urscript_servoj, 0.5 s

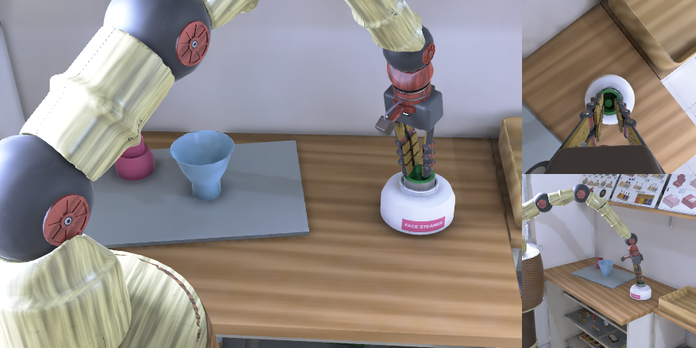R joints 29 61 5 73 1 27 0, 725 -387 125, 21 -11 -97, -50 -87 -1, 22. Torso joints 410. Base. Camera -569 -384 1013, 80 18 -58, 19 -98 -5
servoj([0.5118, 1.0649, 0.0901, 1.2662, 0.0142, 0.4681, 0.0000])
rq_move(212)
set_torso([0.410])
set_base([0.000, 0.000, 0.0000])

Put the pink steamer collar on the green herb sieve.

servoj([0.4168, 0.9478, 0.1159, 1.3728, 0.0016, 0.4814, -0.0747])
rq_move(135)
